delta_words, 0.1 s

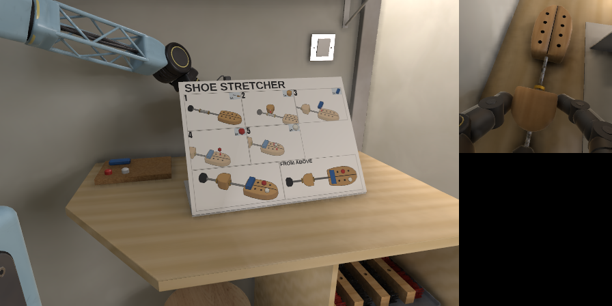R 11 227 856, 59 77 25, 37 2 -93, 53, tips 0 -40 176, 30 122 159, 0 36 182, -30 122 159. Base. Camera 318, 0 31 95, 100 1 0

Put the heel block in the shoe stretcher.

R right 7 down 2 near 2 tipaway 0 close 15t500505499i500504496m500493499r500504496 B500500500
